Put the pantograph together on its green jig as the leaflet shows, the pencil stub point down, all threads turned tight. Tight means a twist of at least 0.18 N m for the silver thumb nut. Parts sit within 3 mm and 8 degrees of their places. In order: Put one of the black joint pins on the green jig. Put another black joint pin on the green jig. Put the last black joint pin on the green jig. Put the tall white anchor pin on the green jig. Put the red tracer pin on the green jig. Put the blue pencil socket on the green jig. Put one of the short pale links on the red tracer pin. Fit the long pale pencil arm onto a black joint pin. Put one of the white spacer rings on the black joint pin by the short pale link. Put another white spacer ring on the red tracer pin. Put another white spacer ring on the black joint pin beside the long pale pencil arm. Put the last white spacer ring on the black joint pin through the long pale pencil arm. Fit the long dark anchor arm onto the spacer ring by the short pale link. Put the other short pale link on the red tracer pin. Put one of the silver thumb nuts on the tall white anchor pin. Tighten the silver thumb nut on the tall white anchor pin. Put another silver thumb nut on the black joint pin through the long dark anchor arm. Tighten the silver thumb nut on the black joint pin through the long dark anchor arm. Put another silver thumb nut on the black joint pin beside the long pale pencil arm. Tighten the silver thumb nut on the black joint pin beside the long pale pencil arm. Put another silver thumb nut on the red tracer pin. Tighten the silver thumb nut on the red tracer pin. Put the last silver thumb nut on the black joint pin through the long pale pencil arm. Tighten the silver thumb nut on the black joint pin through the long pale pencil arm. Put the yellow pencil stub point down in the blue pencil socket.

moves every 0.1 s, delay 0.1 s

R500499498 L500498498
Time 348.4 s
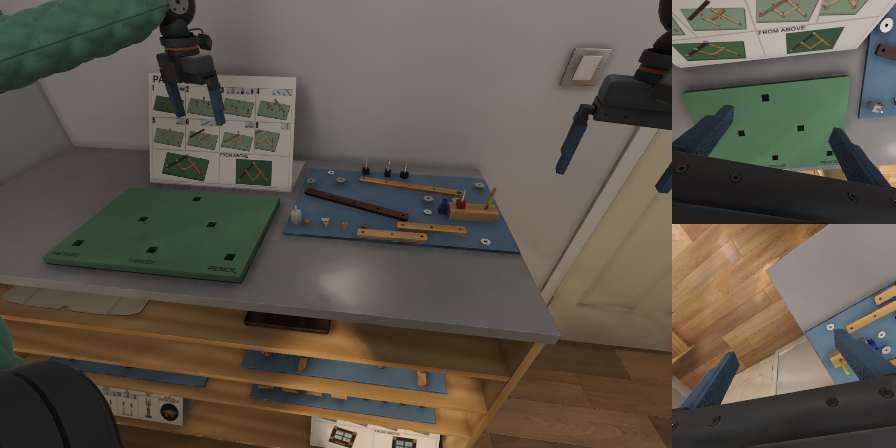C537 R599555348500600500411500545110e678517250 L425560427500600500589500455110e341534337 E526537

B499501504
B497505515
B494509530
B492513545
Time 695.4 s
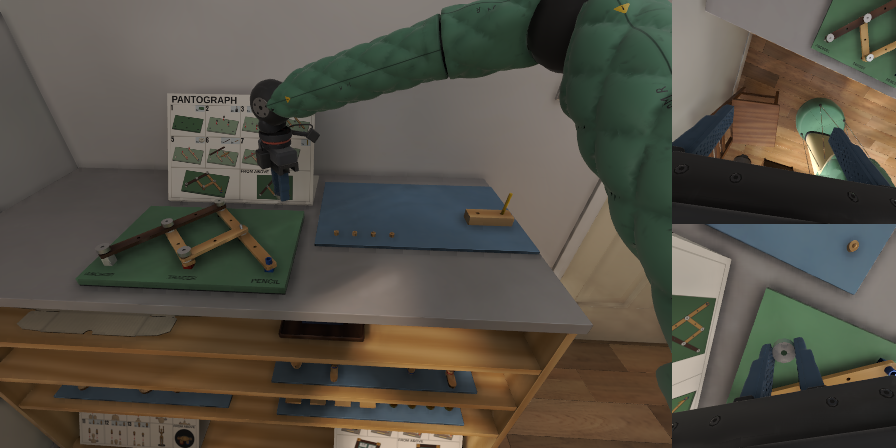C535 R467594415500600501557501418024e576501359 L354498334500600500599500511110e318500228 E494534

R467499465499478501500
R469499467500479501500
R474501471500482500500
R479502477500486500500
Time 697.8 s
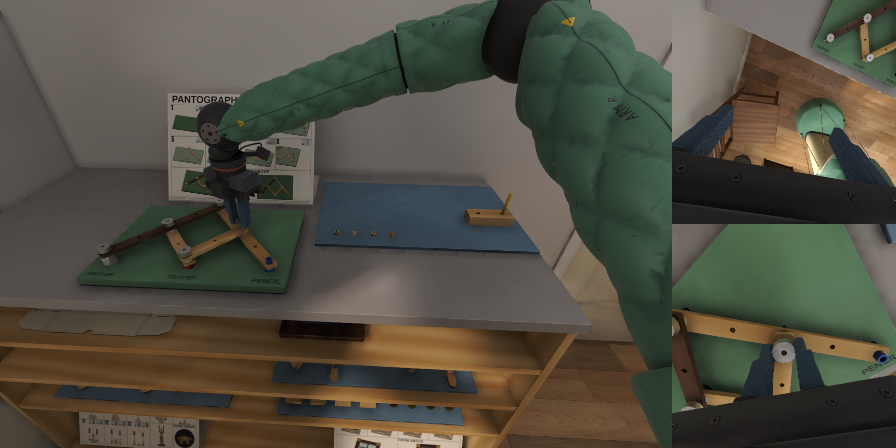C535 R448600396499600500588500452024e564504362 L354497335500600500599500511110e318500228 E494534

R501501499
hold
R501499499
hold
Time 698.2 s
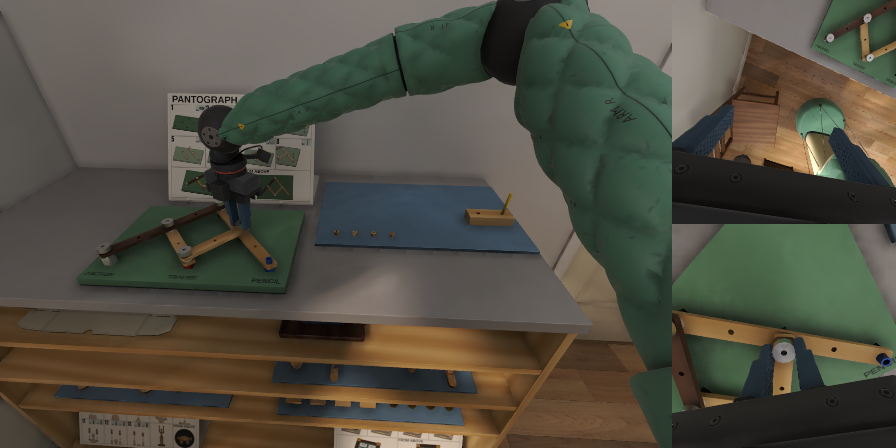C535 R448602396499600500588500452024e564505362 L354497334500600500599500511110e318500228 E494534

hold
R501499499500520500500
R501499499500539500500
R501499499500548500500
R501499499500548500500
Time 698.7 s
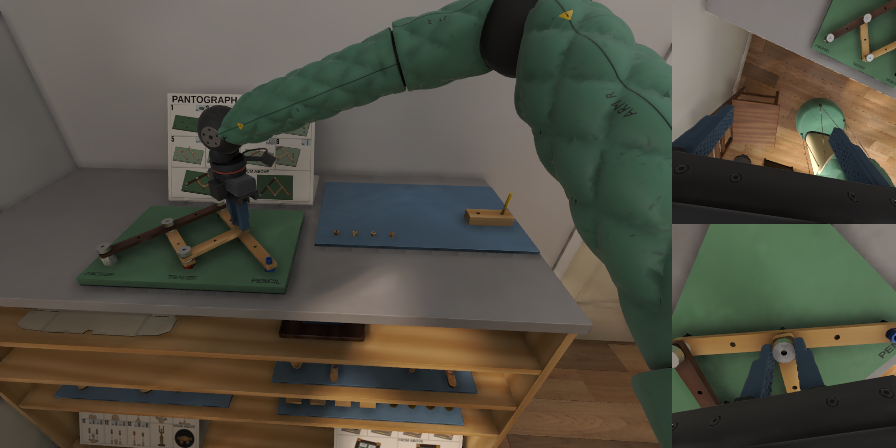C535 R448602396499600500560501420024e562501360 L354497335500600500599500511110e318500228 E494534

R501499499500549500500
R501499499500546500500
R502499499499530500500
hold
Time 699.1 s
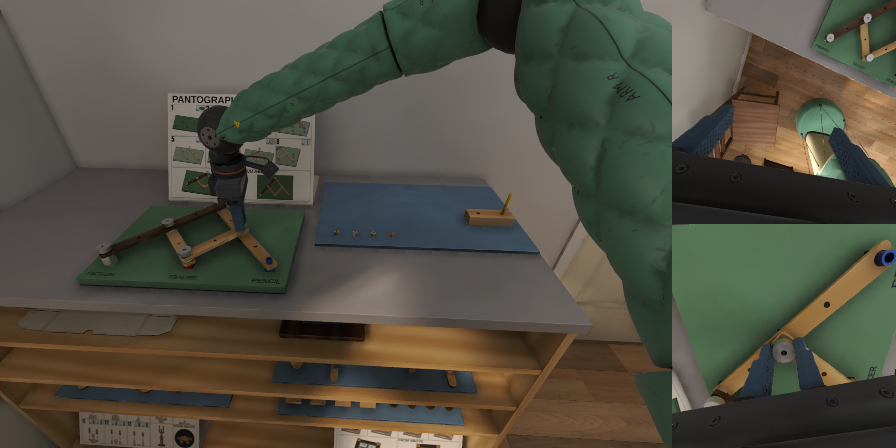C535 R448602397500600500507501400024e559495357 L354497335500600500599500511110e318500228 E494534

hold
hold
R501499499500498500510
R501499499500493500500
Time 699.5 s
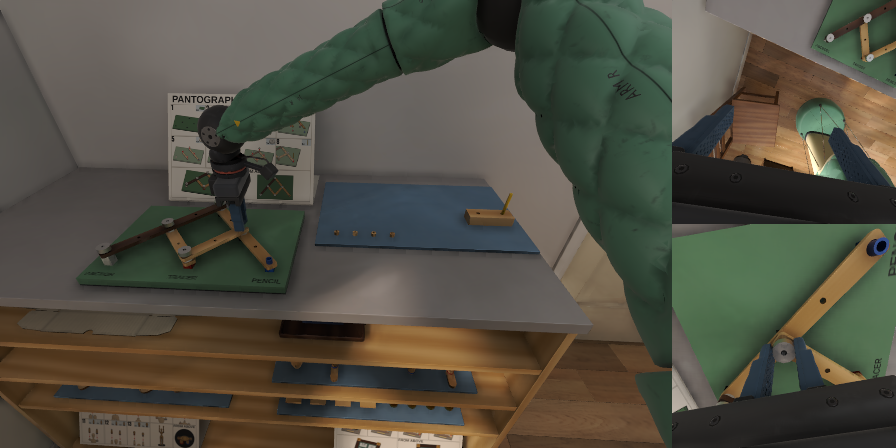C535 R448602397499600500503500400024e558494357 L354497335500600500599500511110e318500228 E494534

R501499499500475500500
R501498499501456500500e502521510
R501498499501447500500
R501498499500446500500
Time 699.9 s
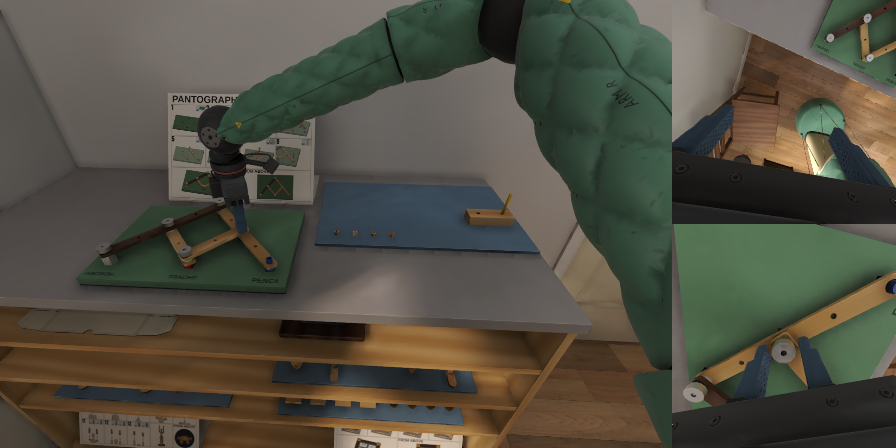C535 R448602396500600500545500411034e560498359 L354497335500600500599500511110e318500228 E494534

R501499499500444500500
R501498499500444500500
R501498499500444500500e502523509
R501499499500444500500
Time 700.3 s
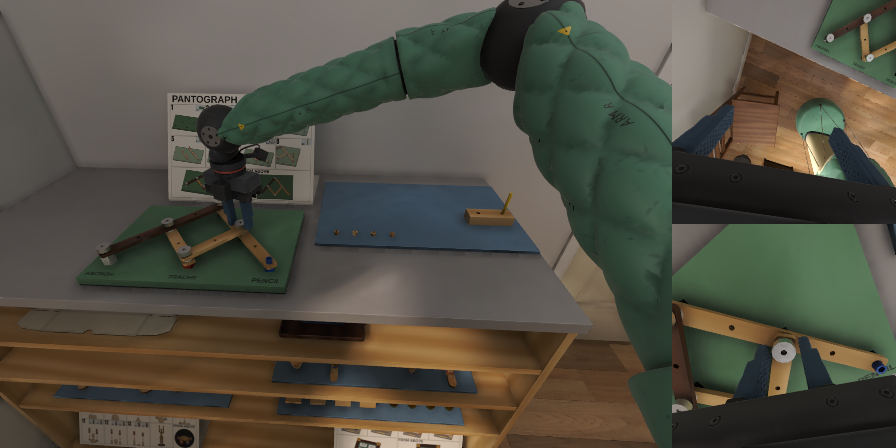C535 R448601396500600500595500470034e565507362 L354497335500600500599500511110e318500228 E494534

R501499499500444501500
R501499499500445501500
R502498499500445500500e499519506
R501498499500444500500
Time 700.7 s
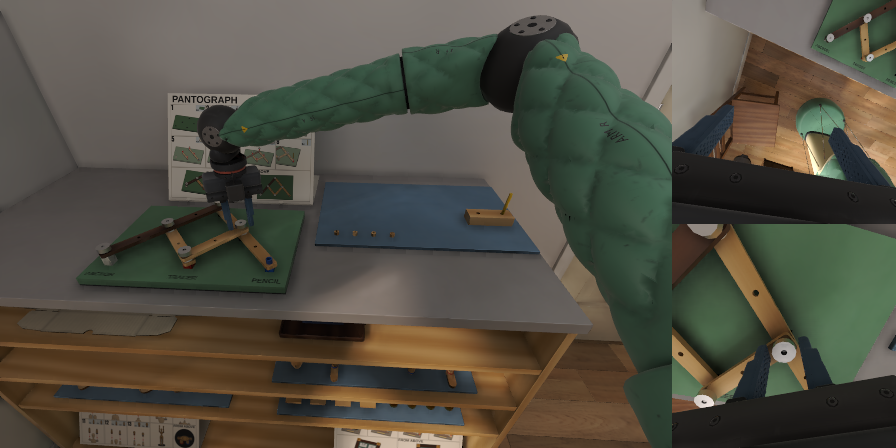C535 R448602396500600499588501548034e568515365 L354497335500600500599500511110e318500228 E494534

R500498499500445500500
R501499499500444500500
R501498499500445501500e498518505
R501499499500444501500
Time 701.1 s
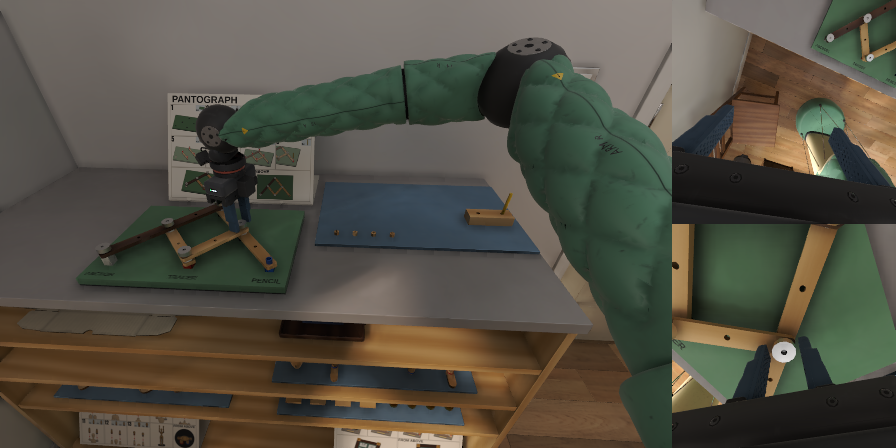C535 R448601396500600499527500596034e569521367 L354497334500600500599500511110e318500228 E494534

R501499499501445500500
R502499499500444500500e496516504
R501498499500445500500
R501498500500444500500
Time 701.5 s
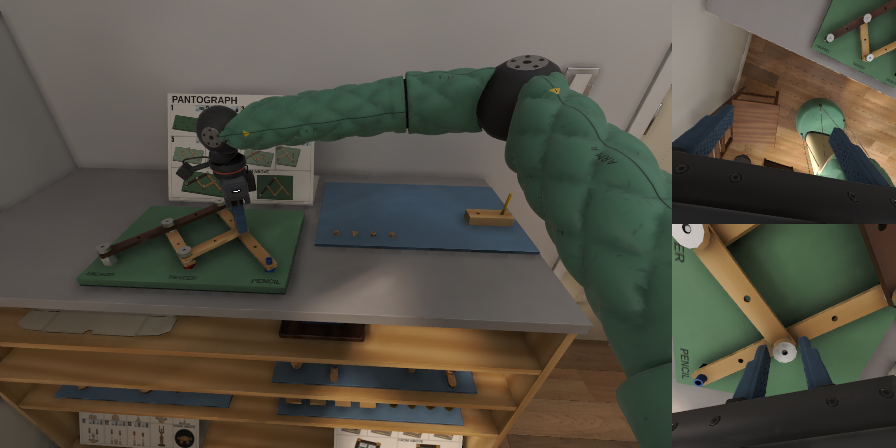C535 R448602396500600500450500587034e570526368 L354498334500600500599500511110e318500228 E494534

R501498499500444500500
R502499499500444500500e496514503
R501499499500444500500
R501498499500445500500
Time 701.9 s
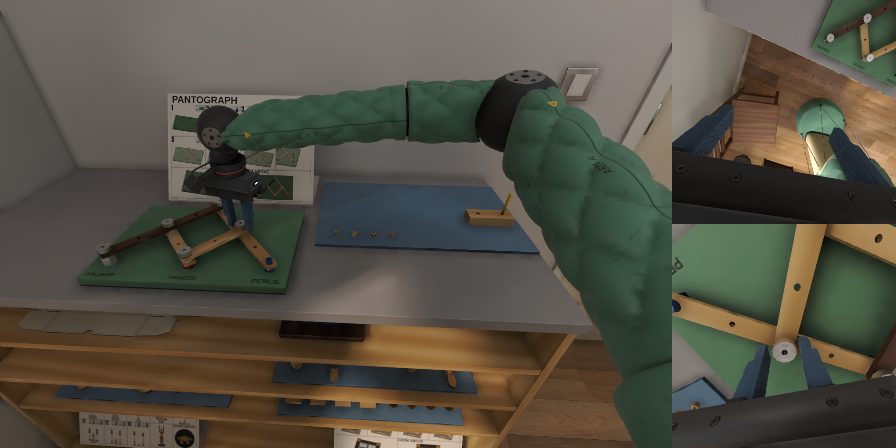C535 R448602396500600500401500514034e572532369 L354498334500600500599500511110e318500228 E494534

R501499499500445500500e496512502
R501498499500447501500
R501498499500466500500
R501498499500487500500
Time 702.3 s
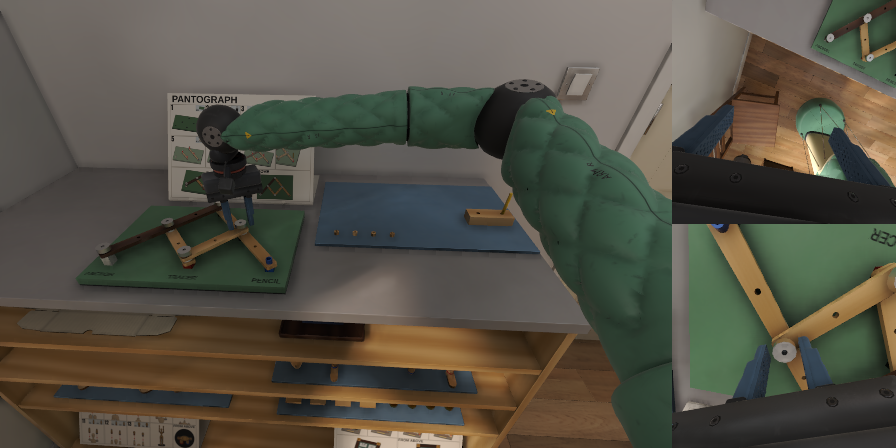C535 R448601396500600500412500452034e572534370 L354497334500600500599500511110e318500228 E494534

hold
hold
R501499499500502500466
R501499499500507500500
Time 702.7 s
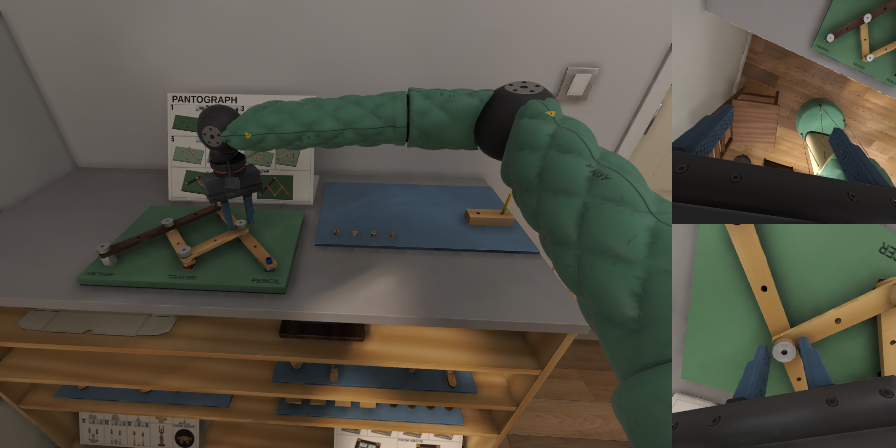C535 R448601396500600500415500448034e572535370 L354497334500600500599500511110e318500228 E494534

R501499499500525500500
R501498499500544500500
R501498499500554500500e494493499
R501499499500555500500
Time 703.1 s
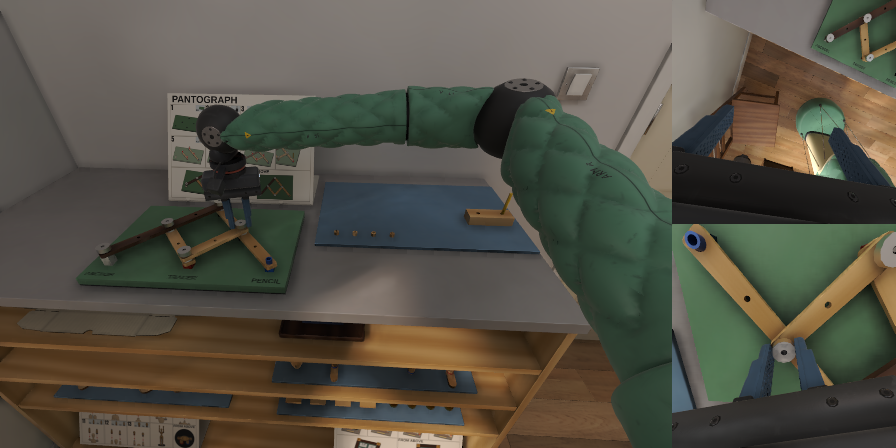C535 R448601396500600500401500489025e572534370 L354497334500600500599500511110e318500228 E494534

R501499499500554500500
R501499499500554500500
R502499499500554500500e493493499
R502499499500556500500
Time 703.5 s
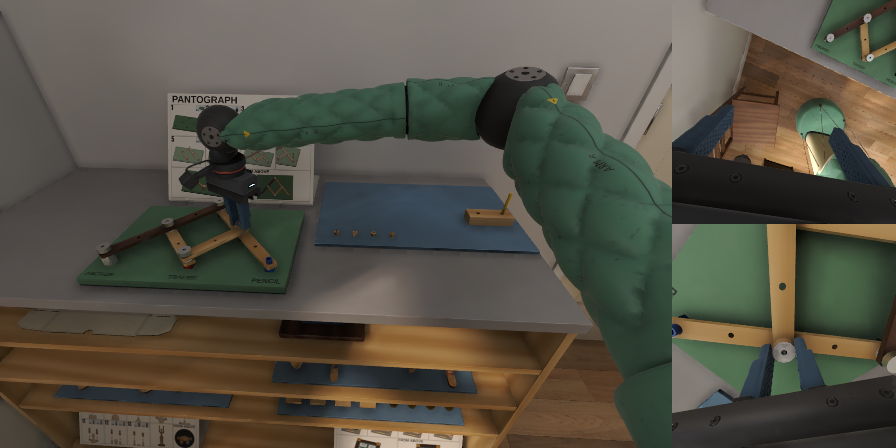C535 R448601396500600500422500562025e571530369 L354497334500600500599500511110e318500228 E494534

R501499499501554500500
R501499499501555500500
R502499499500555500500e492490498
R502499499500555500500
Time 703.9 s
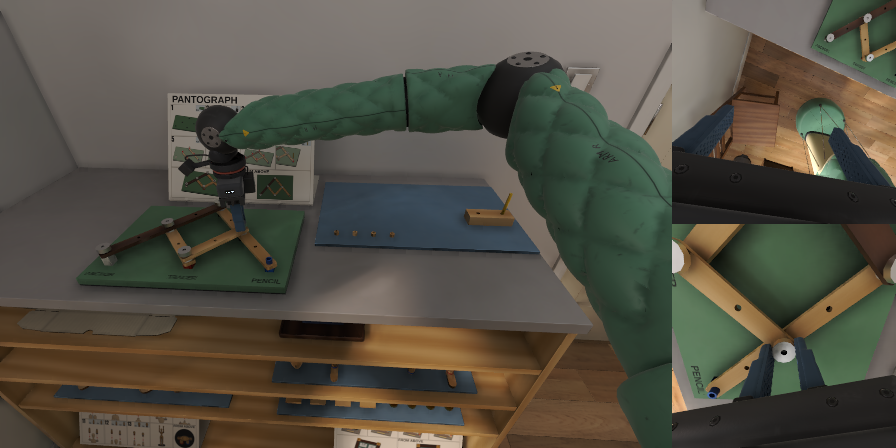C535 R448602396500600500489500599025e570525368 L354497335500600500599500511110e318500228 E494534

R501499499500554500500
R501499499500555500500
R501499499500554500500
R502499499500555500500e488488497
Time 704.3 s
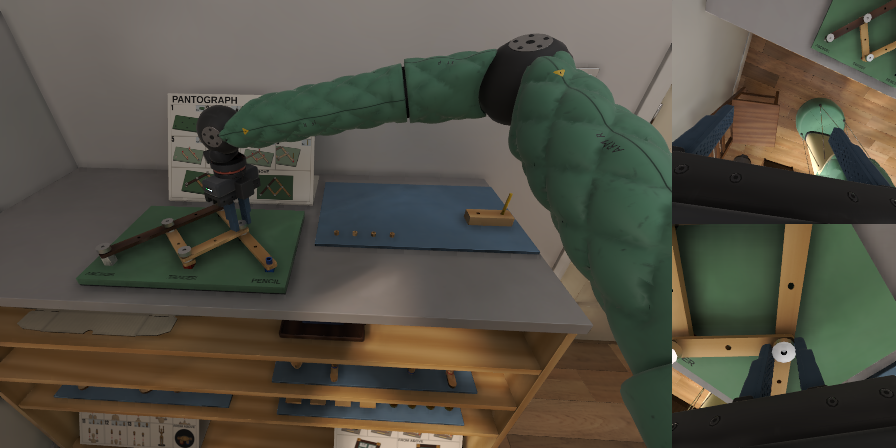C535 R448602396500600500563500578025e569520367 L354498335500600500599500511110e318500228 E494534

R501499499500555500500
R501499499500554499500
R502499499500554499500
R502499499500555500500
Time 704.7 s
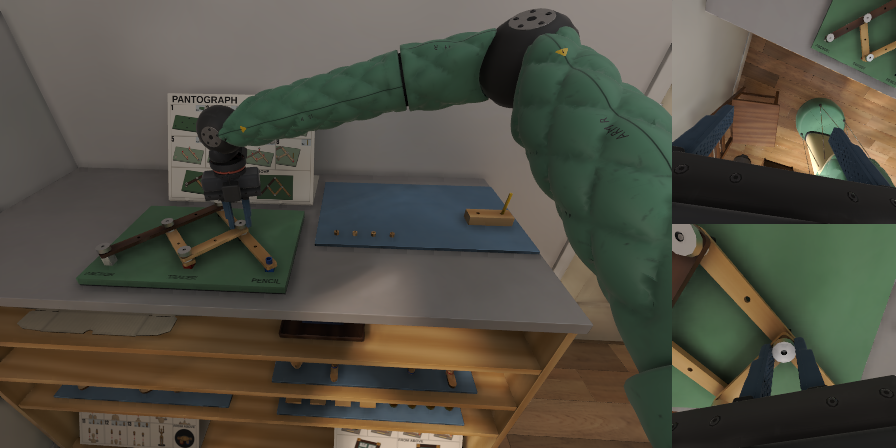C535 R448602396500600500600500501025e566511364 L354497335500600500599500511110e318500228 E494534

R502499499500554500500e486486495
R501499499500554500500
R501499499500555499500
R501499499500555499500
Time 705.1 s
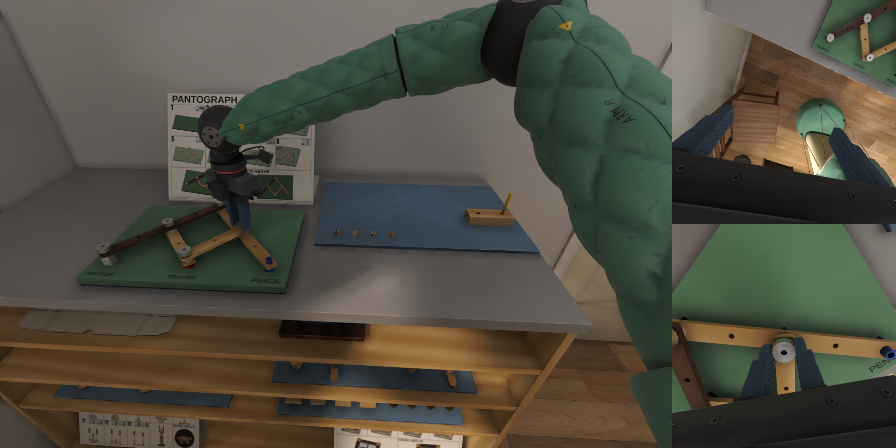C535 R448602397499600500578501437025e564505362 L354497335500600500599500511110e318500228 E494534

R502499499500554500500
R502499499500551500500
R502499499500534500500
hold
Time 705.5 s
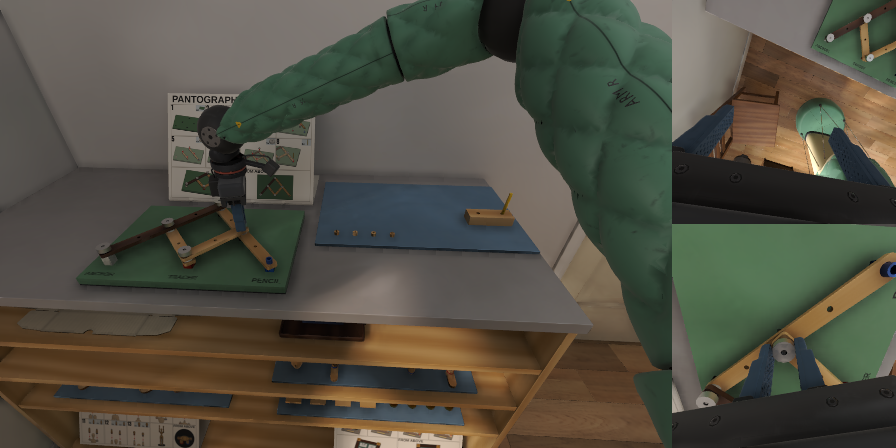C535 R448602397500600500512500401025e560496358 L354497335500600500599500511110e318500228 E494534

hold
hold
R501499499500498500510
R501499499500493500509
R501498499500475500500
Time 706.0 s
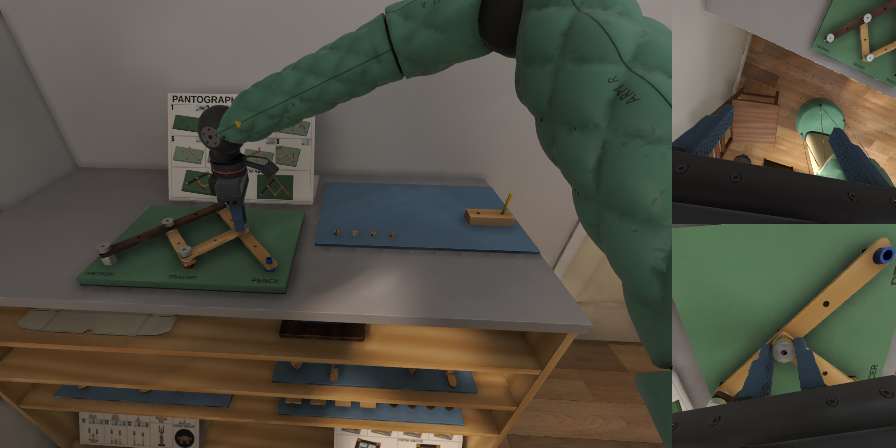C535 R448602397499600500511500401033e560496358 L354497335500600500599500511110e318500228 E494534

R501498499500456500500e501521510
R502499499500447500500
R501499499501445500500
R501498499501444500500
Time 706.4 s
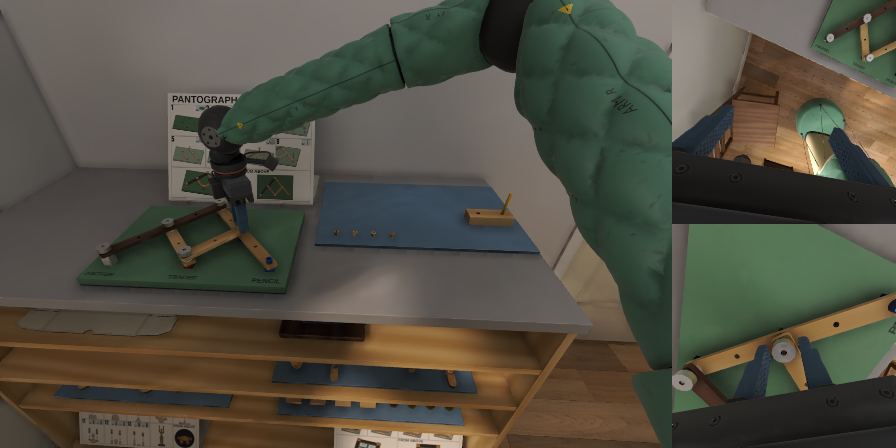C535 R448602396500600500560500420034e563502361 L354497335500600500599500511110e318500228 E494534

R501498499500444500500
R501499499500445500500
R501499499500445500500e498522508
R501499499500445500500
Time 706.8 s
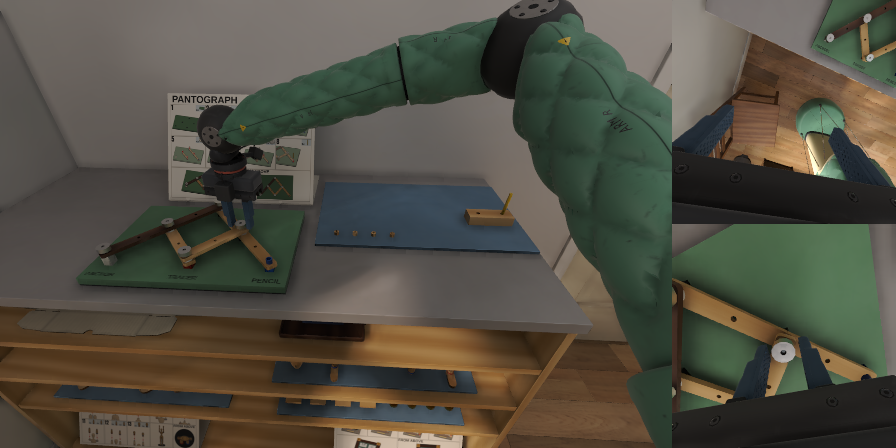C535 R448602397500600500599500488034e566511364 L354497335500600500599500511110e318500228 E494534

R501498499501445500500
R501499499501445500500
R501498499500445500500e497520506
R501499499500444500500
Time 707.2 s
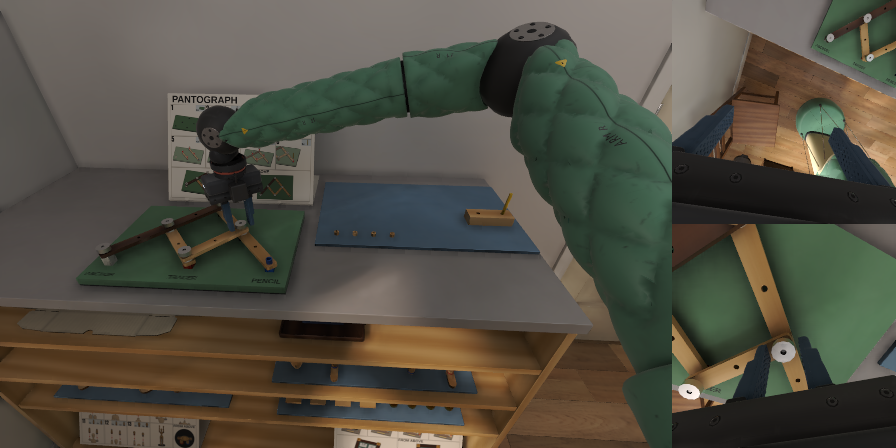C535 R448602396500600501579500562034e569517366 L354497334500600500599500511110e318500228 E494534

R500498499500444500500
R501499499500444500500e496518505
R501499499500444500500
R502499499500444500500
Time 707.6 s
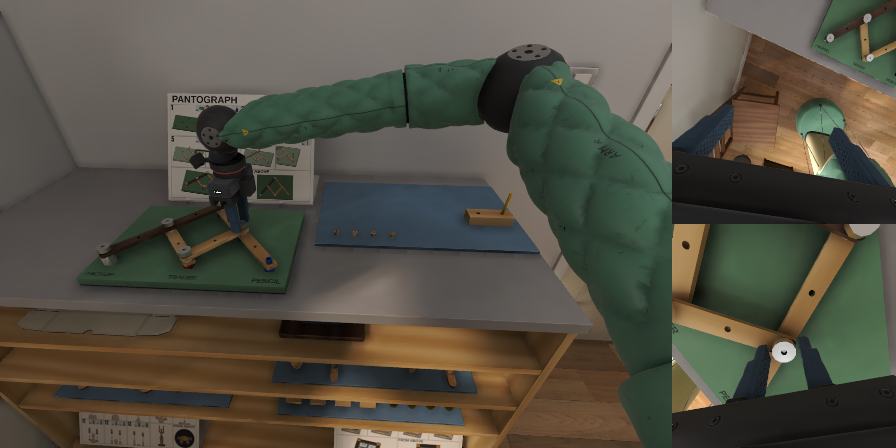C535 R448602396500600500500500600034e570524368 L354497334500600500599500511110e318500228 E494534

R501499499500444500500e496517504
R501499499500444500500
R501498499500444500500
R501499499500444500500e496514503
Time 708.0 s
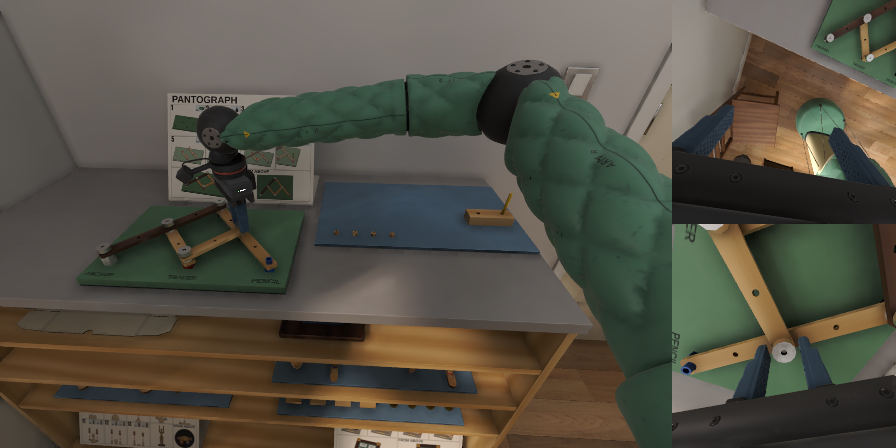C535 R448602396500600500436500577034e571528369 L354497334500600500599500511110e318500228 E494534

R501498499500444500500
R501498499500444500500
R501499499500445500500
R501499499500446500500e495511502
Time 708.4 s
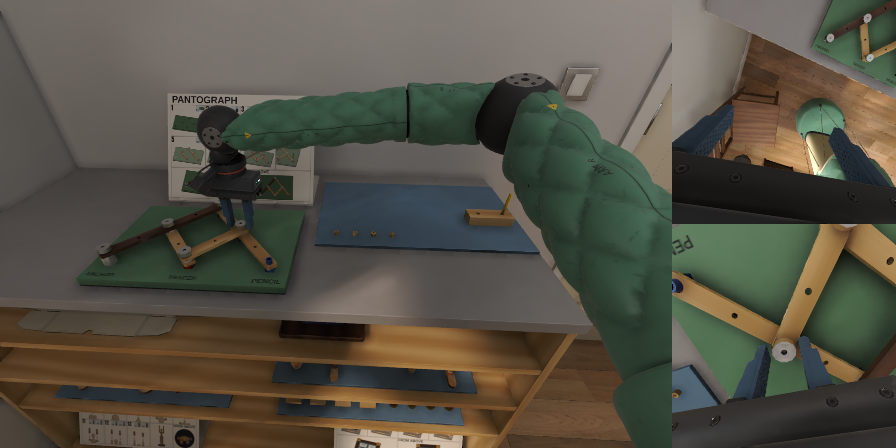C535 R448602396500600500400500497034e572534370 L354498334500600500599500511110e318500228 E494534

R501498499500448500500
R501498499500466500500
R501499499500487500500
hold
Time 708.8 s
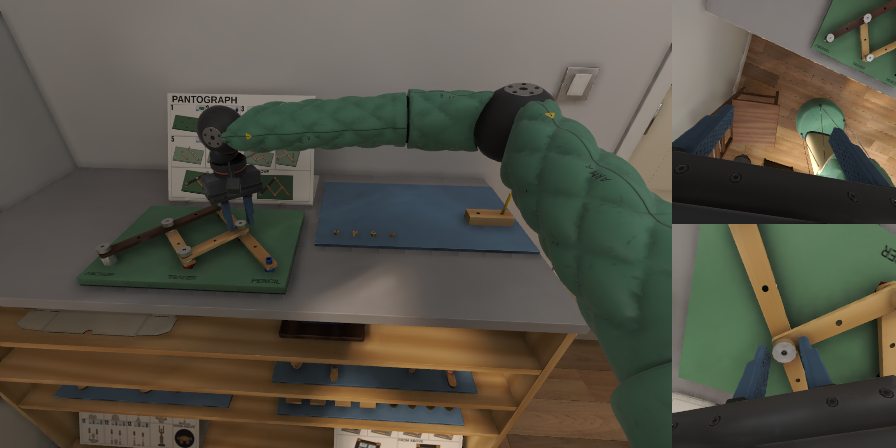C535 R448602396500600500418500443034e572535370 L354497334500600500599500511110e318500228 E494534

hold
R501498499500502500466
R501498499500507500500
R501498499500525500500
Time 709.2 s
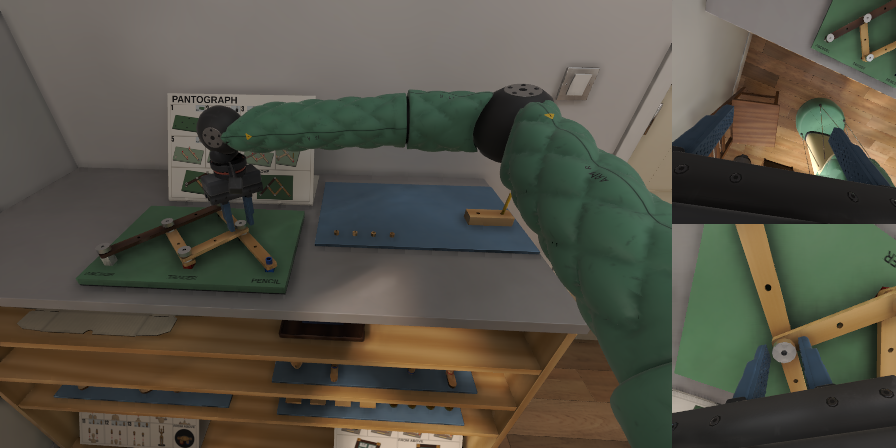C535 R448602396500600500418500443034e572535370 L354497334500600500599500511110e318500228 E494534

R501499499500544500500
R501499499500553500500e494493499
R501499499500555500500
R501499499501555500500
